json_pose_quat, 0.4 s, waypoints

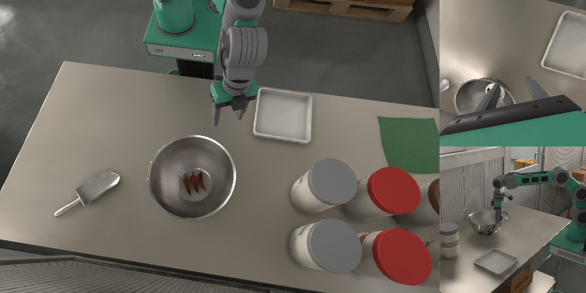R 521 269 190, 8 -9 -99, -46 88 -12, 65. Camera 884 292 836, -38 -5 -92, -15 99 1
{"arm": {"position": [0.521, 0.269, 0.190], "rotation": [0.028, -0.241, 0.969, -0.053], "gripper": 0.065}}

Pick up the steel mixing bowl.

{"arm": {"position": [0.592, 0.285, 0.176], "rotation": [0.040, -0.380, 0.919, -0.097]}}
